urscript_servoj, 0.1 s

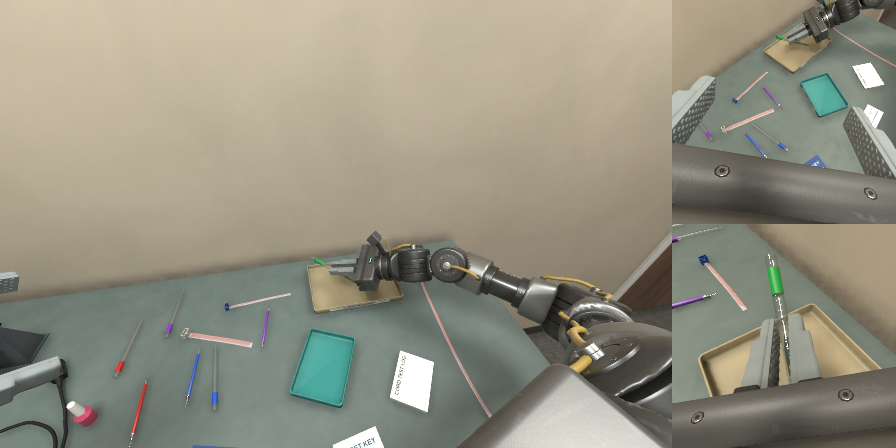R joints 17 54 -29 99 -25 3 -139, 588 -313 78, 70 62 -35, 70 -70 16, 10. L joints 138 60 -121 144 -21 0 -77, 412 133 399, 36 -80 -48, -93 -30 -20, 110. Torso joints 755. Camera 125 -44 643, 68 -40 -62, -51 -86 0
servoj([0.3040, 0.9488, -0.5123, 1.7264, -0.4428, 0.0499, -2.4182]) # right
rq_move(232) # right
servoj([2.4119, 1.0538, -2.1137, 2.5095, -0.3642, -0.0028, -1.3408]) # left
rq_move(0) # left
set_torso([0.755])

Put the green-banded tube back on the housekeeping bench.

servoj([0.3566, 0.9275, -0.5309, 1.7361, -0.4779, -0.0037, -2.4018]) # right
rq_move(239) # right
